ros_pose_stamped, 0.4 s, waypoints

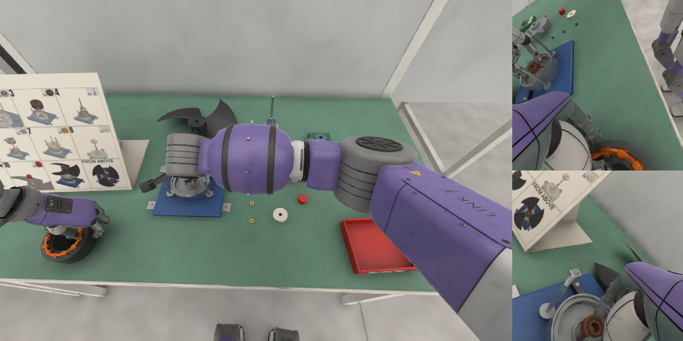R 415 208 53, 0 0 -100, 84 54 0, 15, tips 15 26 124, 16 68 125, 6 45 64, -10 42 57. L 253 413 35, -9 26 -96, -40 88 27, 15, tips 15 -31 124, 20 -62 125, 3 -61 125, -12 -53 120. Base. Head 4 55. Camera 115 5 536, 57 4 -82, 8 -100 0
right_pose: {position: {x: 0.4154, y: 0.2084, z: 0.0528}, orientation: {x: 0.478, y: 0.879, z: 0.000, w: 0.000}}
right_gripper: {position: 0.0152}
right_thumb: {thumb_x: 0.0152, thumb_y: 0.0261, thumb_z: 0.1241}
right_index: {index_x: 0.0157, index_y: 0.0680, index_z: 0.1250}
right_middle: {middle_x: 0.0062, middle_y: 0.0446, middle_z: 0.0635}
right_ring: {ring_x: -0.0100, ring_y: 0.0423, ring_z: 0.0565}
left_pose: {position: {x: 0.2535, y: 0.4129, z: 0.0349}, orientation: {x: 0.207, y: -0.968, z: -0.138, w: 0.016}}
left_gripper: {position: 0.0153}
left_thumb: {thumb_x: 0.0152, thumb_y: -0.0315, thumb_z: 0.1238}
left_index: {index_x: 0.0200, index_y: -0.0622, index_z: 0.1251}
left_middle: {middle_x: 0.0035, middle_y: -0.0615, middle_z: 0.1248}
left_ring: {ring_x: -0.0120, ring_y: -0.0534, ring_z: 0.1201}
base: {forward: 0.0000, left: 0.0000, turn_left: 0.000}
head: {pan: 0.075, tilt: 0.962}

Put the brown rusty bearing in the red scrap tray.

right_pose: {position: {x: 0.4136, y: 0.2005, z: 0.1417}, orientation: {x: 0.478, y: 0.879, z: -0.001, w: 0.000}}
right_gripper: {position: 0.0001}
right_thumb: {thumb_x: 0.0161, thumb_y: 0.0358, thumb_z: 0.1217}
right_index: {index_x: 0.0165, index_y: 0.0595, index_z: 0.1232}
right_middle: {middle_x: 0.0062, middle_y: 0.0446, middle_z: 0.0634}
right_ring: {ring_x: -0.0099, ring_y: 0.0424, ring_z: 0.0564}
left_pose: {position: {x: 0.2541, y: 0.4134, z: 0.0350}, orientation: {x: 0.207, y: -0.968, z: -0.142, w: 0.017}}
left_gripper: {position: 0.0006}
left_thumb: {thumb_x: 0.0184, thumb_y: -0.0703, thumb_z: 0.1039}
left_index: {index_x: 0.0198, index_y: -0.0383, index_z: 0.1152}
left_middle: {middle_x: 0.0044, middle_y: -0.0515, middle_z: 0.1208}
left_ring: {ring_x: -0.0120, ring_y: -0.0528, ring_z: 0.1197}
base: {forward: 0.0000, left: -0.0001, turn_left: 0.000}
